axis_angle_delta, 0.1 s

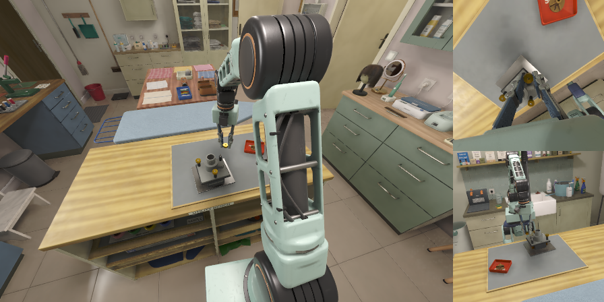R 543 41 173, 0 0 -100, -35 -94 0, 24. Base. Camera 1 123 649, 71 -11 -69, -16 -99 0

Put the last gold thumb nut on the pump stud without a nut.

position: -0.4 2.1 -0.5; rotation: 0.11 0.13 -0.99 0.5; gripper: 1.7
